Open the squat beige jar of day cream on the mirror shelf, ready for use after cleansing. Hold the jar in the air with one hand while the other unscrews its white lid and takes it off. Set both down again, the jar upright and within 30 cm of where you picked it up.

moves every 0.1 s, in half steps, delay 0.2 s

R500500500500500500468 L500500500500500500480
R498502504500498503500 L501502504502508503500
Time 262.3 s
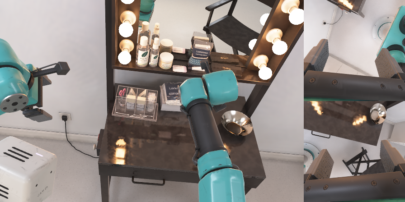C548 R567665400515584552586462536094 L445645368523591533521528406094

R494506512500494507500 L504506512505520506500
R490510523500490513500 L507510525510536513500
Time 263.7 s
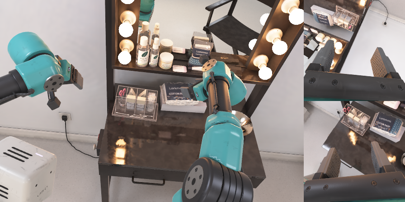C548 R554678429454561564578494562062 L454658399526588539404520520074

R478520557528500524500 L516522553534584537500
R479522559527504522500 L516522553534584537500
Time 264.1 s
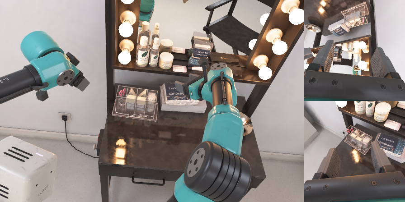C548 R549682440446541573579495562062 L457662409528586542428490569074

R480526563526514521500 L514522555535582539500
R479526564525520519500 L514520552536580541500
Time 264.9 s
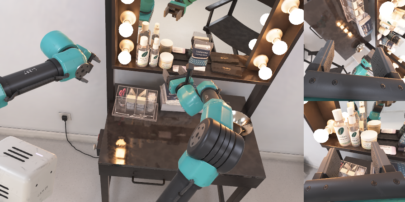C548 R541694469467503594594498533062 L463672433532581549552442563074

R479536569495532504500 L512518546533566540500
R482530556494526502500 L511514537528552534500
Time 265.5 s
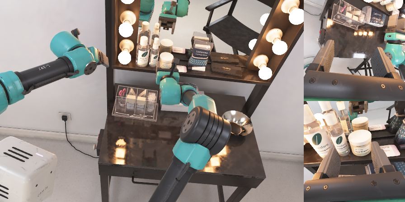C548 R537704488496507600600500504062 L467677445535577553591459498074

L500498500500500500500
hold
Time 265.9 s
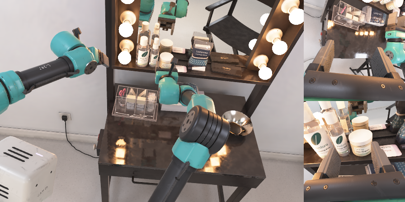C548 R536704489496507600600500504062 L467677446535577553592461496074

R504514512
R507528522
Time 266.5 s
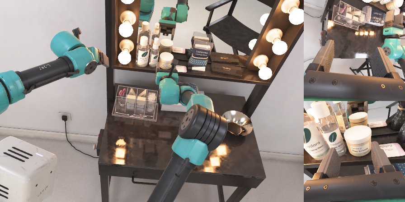C548 R538711494496507600600500504062 L467677446535577553592461496074

R504512535
R501504527
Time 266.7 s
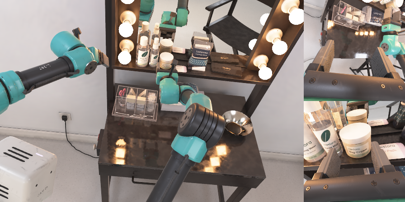C548 R539715500496507600600500504062 L467677446535577553592461496074

R498504524500502500513
R499500516
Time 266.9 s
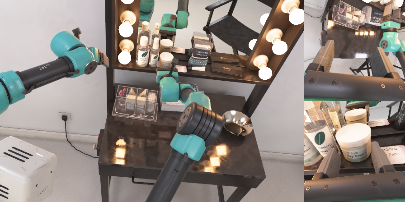C548 R539715503496507600600500504062 L467677446535577553592461496074

hold
R501500502
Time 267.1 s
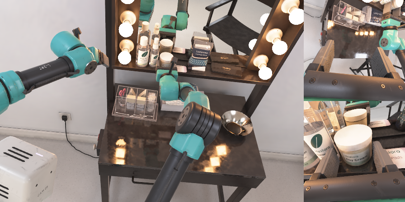C548 R539715505497507600600500503075 L467677446535577553592461496074

R500500500500500500495
R500500503
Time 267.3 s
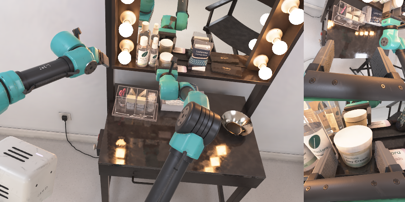C548 R539715505497507600600500503075 L467677446535577553592461496074

R500500507
R500502510
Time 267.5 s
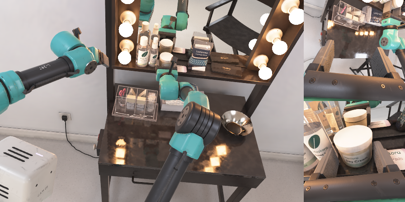C548 R539715505497507600600500503070 L467677446535577553592461496074

R500502510
R500500510
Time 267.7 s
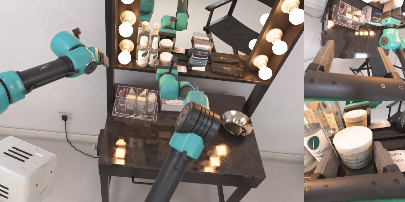C548 R539715506497507600600500503070 L467677446535577553592461496074

R502500509
R500500507
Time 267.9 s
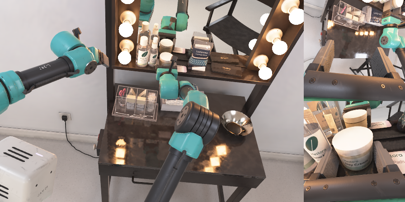C548 R539716507497507600600500503070 L467677446535577553592461496074

R499500508
R500500510
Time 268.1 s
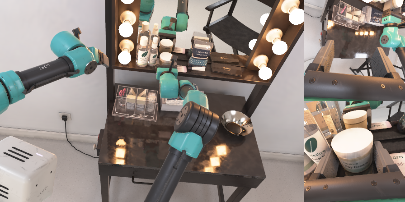C548 R539716508497507600600500503070 L467677446535577553592461496074

R500502510
R500502507
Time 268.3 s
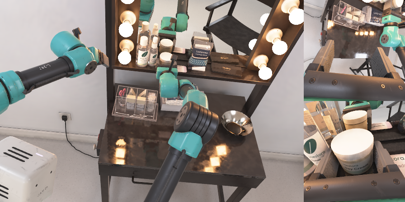C548 R539716509497507600600500503070 L467677446535577553592461496074

hold
hold
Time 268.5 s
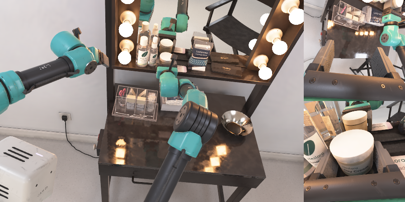C548 R539716510497507600600500503070 L467677446535577553592461496074

R500500500500500500480
hold
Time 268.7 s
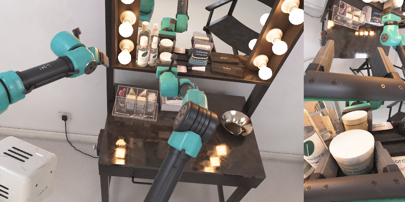C548 R539716510497507600600500503070 L467677446535577553592461496074

hold
hold
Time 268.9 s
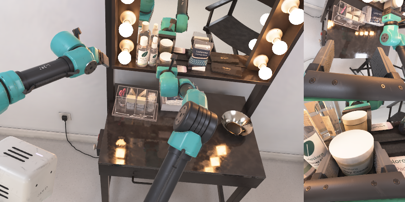C548 R539716510497507600600500503065 L467677446535577553592461496074

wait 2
R500490497
R500480490 L502502499
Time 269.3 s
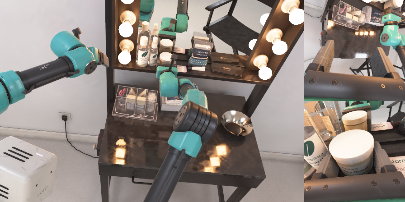C548 R539716510497507600600500503065 L467677446535577553592461496074

R500482467 L508506497498504504500
R496492442500498500500 L519512495495508506500
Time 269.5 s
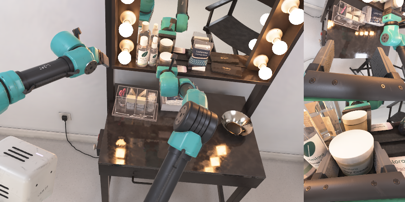C548 R539714509497507600600500503065 L467677446535577553592461496074

R491496419500494500500 L534520492490512513500
R478498406500488500500 L546530490486518518500
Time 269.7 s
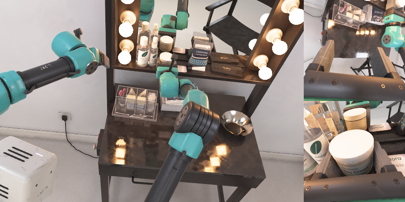C548 R539713505497507600600500503065 L468678445535578552592462494074

R464500404501476502500 L554536489483522521500
R450500408500466500500 L556538488481522522500
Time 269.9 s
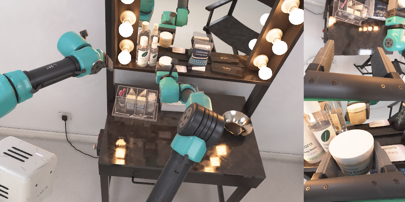C548 R538713496494507600600499506065 L472680444533582547594467491074

R445500411500462500500 L560540487481524522500
R442498414500462500500 L560538487481524522500
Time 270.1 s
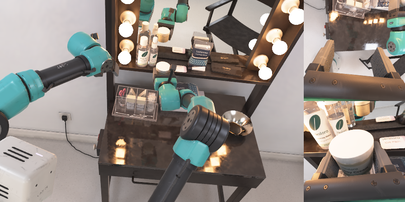C548 R531713483481507598598500519065 L480685443529589536596476484074

R443500415498462501500 L558536491480524523500
R443500415498462501500 L558532496480524523500
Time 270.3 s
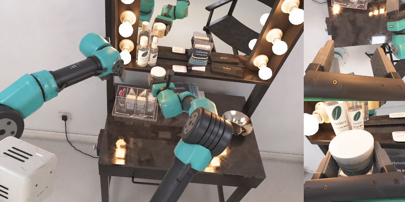C548 R525713473468506594595500532065 L486690441524593527595482476074

R444502414500460500500 L558532504481524522500
R444500414500460500500 L553526507481522522500
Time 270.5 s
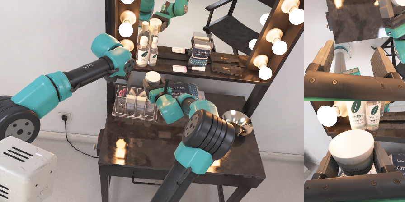C548 R521713466458507591591500542065 L491692441520596520595487470074

R448500419499464498500 L553522510483522521500
R454500430499468498500 L547520509485520519500
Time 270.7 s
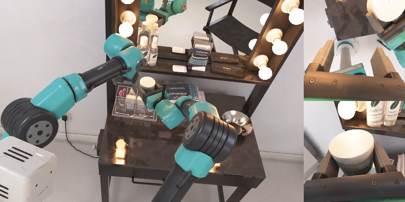C548 R515713457445507584584500555065 L497695441513598512593492463074

R464500447500474500500 L534516509488514514500
R475500464500482500500 L522512506492508509500
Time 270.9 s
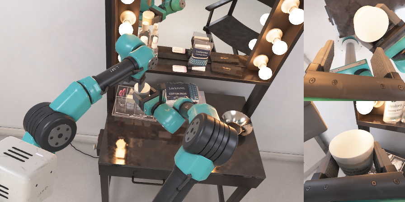C548 R509713449436507576576500564065 L503697442506600505590497456074

R485500481 L510504503496504505500
hold
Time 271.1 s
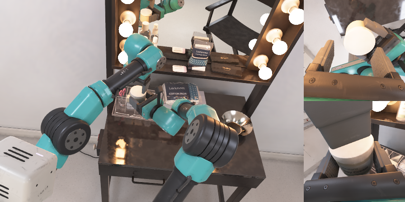C548 R506713443429507570571500571065 L506699443502600501588499452074

hold
hold
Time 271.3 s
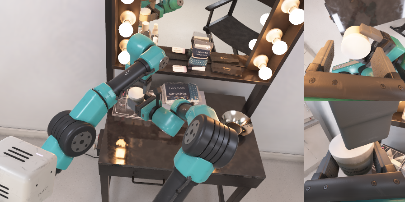C548 R505713442428507569569500572065 L507699443500600500587500451074

L500504497
L500510493
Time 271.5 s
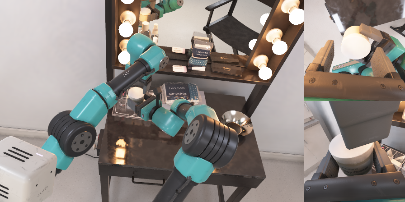C548 R505713442428507569569500572065 L507699443500600500587500451074

L500512490
L498512491
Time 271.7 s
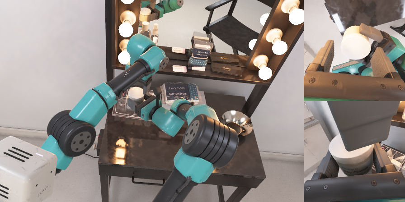C548 R505713442428507569569500572065 L507700442500600500587500451074

L498512491
L498512491
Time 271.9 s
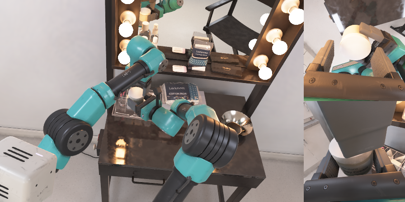C548 R505713442428507569569500572065 L507702441500600500587500451074

L500514493
L500514497
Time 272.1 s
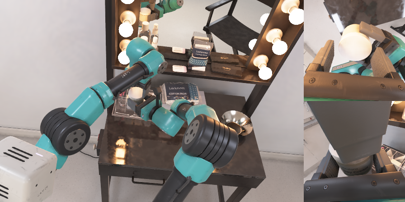C548 R505713442428507569569500572065 L506703440500600500587500451074

L502514499
L500514500
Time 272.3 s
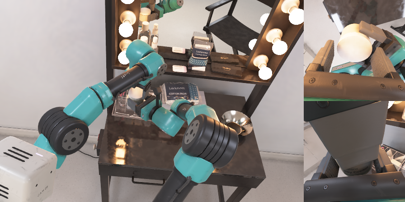C548 R505713442428507569569500572065 L506705440500600500587500451074

L500510500
L500504500
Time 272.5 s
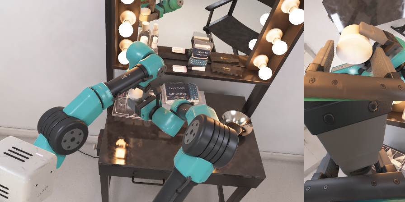C548 R505713442428507569569500572065 L507706440500600500587500451074

hold
L500500500500500500478
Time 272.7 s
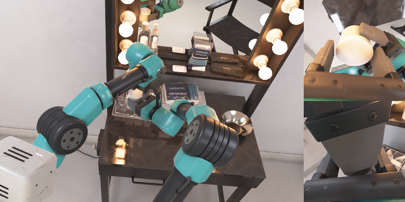C548 R505713442428507569569500572065 L507707440500600500587500451074

hold
hold
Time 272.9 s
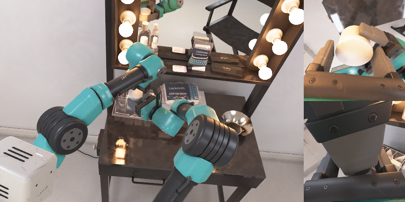C548 R505713442428507569569500572065 L507707440500600500587500451074

hold
L500500500500496500500
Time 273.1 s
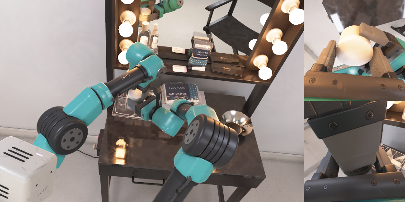C548 R505713442428507569569500572065 L507707440500600500587500451066

L500500500500476500500
L500500500500450500500
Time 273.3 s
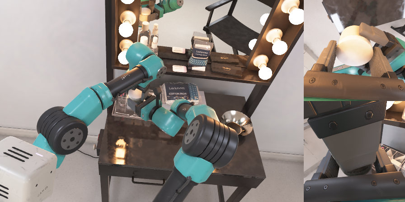C548 R505713442428507569569500572065 L507707440500600500587500451065

L498500501500420500500
L498500501499398498500
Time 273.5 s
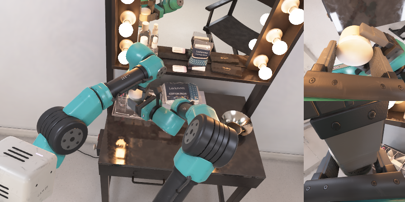C548 R505713442426507567567500574064 L507707440500600500594500465065

L500500500500390500500
R502498499501504502500 L500498500500390500500
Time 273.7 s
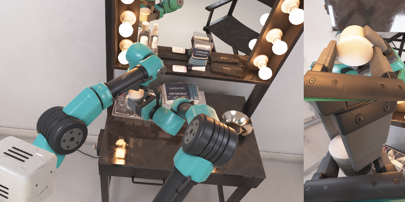C548 R504713442426508567567500574064 L507707440500600500599500490065

L500500500500392500500
L498500501500394500500
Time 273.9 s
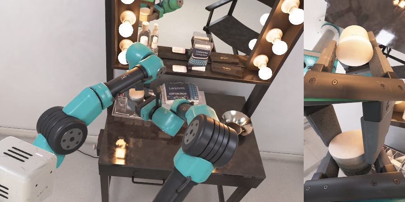C548 R505713442428507569569500572064 L507707440500600500595500531065

L500500500500394500500
L500500500500394500500
